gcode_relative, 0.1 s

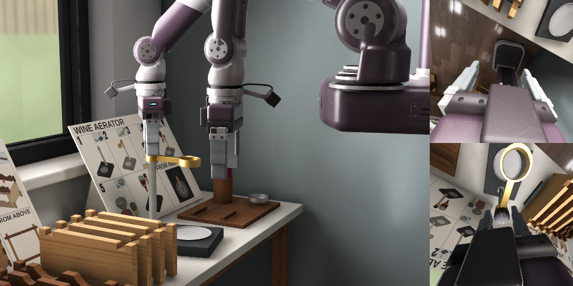R 542 -68 230, -1 0 -100, -44 90 0, 43. L 320 141 240, 0 0 -100, 0 -100 0, 94. Base. Camera 70 1258 481, 23 -96 -17, -97 -24 0

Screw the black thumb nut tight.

T1 G91 G1 X-0.4 Y-0.2 Z0.6 A0.0 B0.0 C6.0 S43.4
T2 G91 G1 X-0.6 Y0.0 Z0.2
